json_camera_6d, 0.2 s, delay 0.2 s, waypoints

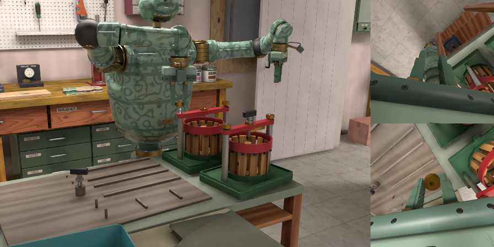R -22 -74 1382, -1 97 25, 98 -5 22, 29. L 398 -190 1741, -1 96 27, -45 23 -86, 24. Base. Camera 570, 1 -96 -26
{"right": {"position": [-0.022, -0.074, 1.382], "rotation": [-0.220, -0.245, 0.944, 0.975, -0.045, 0.215], "gripper": 0.029}, "left": {"position": [0.398, -0.190, 1.741], "rotation": [0.895, 0.133, -0.427, -0.446, 0.234, -0.864], "gripper": 0.024}, "base": [0.000, 0.000, 0.000]}

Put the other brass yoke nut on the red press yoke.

{"right": {"position": [-0.017, -0.087, 1.487], "rotation": [-0.956, -0.086, 0.281, 0.293, -0.242, 0.925], "gripper": 0.000}, "left": {"position": [0.399, -0.190, 1.742], "rotation": [0.895, 0.131, -0.427, -0.446, 0.232, -0.864], "gripper": 0.024}, "base": [0.000, 0.000, 0.000]}
